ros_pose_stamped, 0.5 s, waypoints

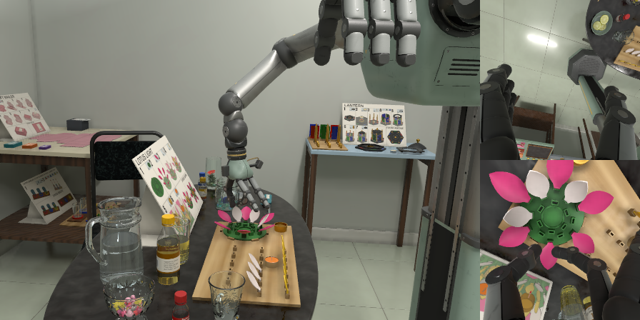R 362 -394 109, -8 6 -99, -53 84 10, 14, tips 0 -36 145, 23 101 130, 0 -4 137, -23 103 129. L 375 413 550, 0 0 -100, 0 -100 0, 126, tips 0 76 145, 23 -74 147, 0 -74 147, -23 -74 147. Base. Camera 537 823 530, -14 -97 -22, -99 13 3
right_pose: {position: {x: 0.3623, y: -0.3944, z: 0.1093}, orientation: {x: 0.280, y: -0.959, z: -0.041, w: 0.032}}
right_gripper: {position: 0.0143}
right_thumb: {thumb_x: 0.0000, thumb_y: -0.0360, thumb_z: 0.1448}
right_index: {index_x: 0.0230, index_y: 0.1014, index_z: 0.1303}
right_middle: {middle_x: 0.0000, middle_y: -0.0040, middle_z: 0.1372}
right_ring: {ring_x: -0.0230, ring_y: 0.1026, ring_z: 0.1291}
left_pose: {position: {x: 0.3755, y: 0.4129, z: 0.5505}, orientation: {x: 1.000, y: 0.000, z: -0.001, w: 0.000}}
left_gripper: {position: 0.1261}
left_thumb: {thumb_x: 0.0000, thumb_y: 0.0757, thumb_z: 0.1449}
left_index: {index_x: 0.0230, index_y: -0.0741, index_z: 0.1465}
left_middle: {middle_x: 0.0000, middle_y: -0.0741, middle_z: 0.1465}
left_ring: {ring_x: -0.0230, ring_y: -0.0741, ring_z: 0.1465}
base: {forward: 0.0000, left: 0.0000, turn_left: 0.000}

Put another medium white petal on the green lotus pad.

right_pose: {position: {x: 0.3673, y: -0.1971, z: 0.1085}, orientation: {x: 0.551, y: -0.831, z: -0.056, w: 0.049}}
right_gripper: {position: 0.0142}
right_thumb: {thumb_x: 0.0000, thumb_y: -0.0355, thumb_z: 0.1452}
right_index: {index_x: 0.0230, index_y: 0.1028, index_z: 0.1289}
right_middle: {middle_x: 0.0000, middle_y: -0.0040, middle_z: 0.1369}
right_ring: {ring_x: -0.0230, ring_y: 0.1022, ring_z: 0.1291}
left_pose: {position: {x: 0.3762, y: 0.4140, z: 0.5499}, orientation: {x: 1.000, y: 0.000, z: 0.000, w: 0.001}}
base: {forward: 0.0000, left: 0.0001, turn_left: 0.000}
